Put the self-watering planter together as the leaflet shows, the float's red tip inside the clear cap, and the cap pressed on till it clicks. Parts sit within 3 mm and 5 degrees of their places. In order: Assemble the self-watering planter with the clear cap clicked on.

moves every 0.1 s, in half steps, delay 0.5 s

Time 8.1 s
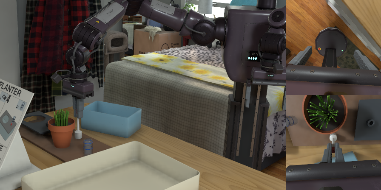C518 R445633593500600500425500566007e486536650 L603615582500600500401500511110e664497596

R563440538e539442543
R579466547e539458559
R588486551e534478567
R590496553e534486567
R588498553e534492567
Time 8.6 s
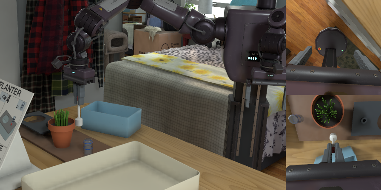C518 R447616594500600500425500566007e491525655 L603615582500600500401500511110e664497596

R588498551e532504565
R586498550
R570498541
R551498528
R528500515
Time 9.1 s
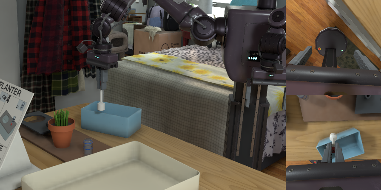C518 R468610607499600500425500566007e502518674 L603615582500600500401500511110e664497596

hold
hold
R502498502
R503500504
R502514502
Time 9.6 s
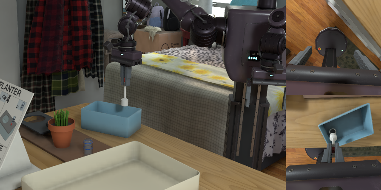C518 R486610618500600500425500566007e509519687 L604615582500600500401500511110e664498596

R500534500
R500554498
R500566498
R500558500
R500540502
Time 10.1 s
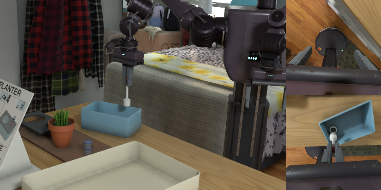C518 R486611618500600500425500566007e509519686 L603615582500600500401500511110e664498596

R502520502
R504506501
hold
hold
R503502504
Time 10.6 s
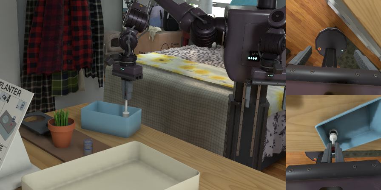C518 R485626618500600500425500566007e503523683 L603615582500600500401500511110e664498596

R503508504
R503516504
R502522502
R502524502
R503524504
